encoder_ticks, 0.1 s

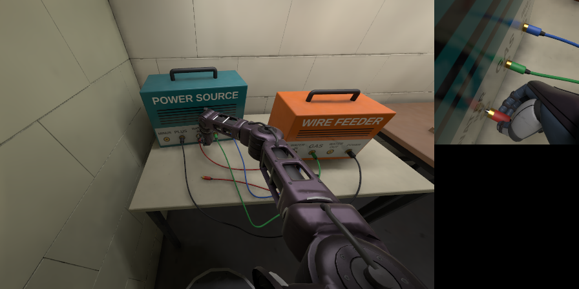R joints 77 28 -86 52 73 -63 148, 688 -188 861, 56 52 -64, -18 -68 -71, 10, tips 10 28 104, 19 51 105, 5 52 105, -8 35 48, -18 35 43. Torso joints 636. Base. Head -24 43. Camera 127 -36 1363, 67 -30 -68, -41 -91 0
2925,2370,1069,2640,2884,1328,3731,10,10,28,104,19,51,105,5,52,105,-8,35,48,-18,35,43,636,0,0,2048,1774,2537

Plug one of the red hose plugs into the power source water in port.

2927,2371,1070,2642,2883,1328,3731,0,15,47,96,18,40,101,5,43,101,-9,35,48,-18,35,43,636,0,0,2048,1774,2539
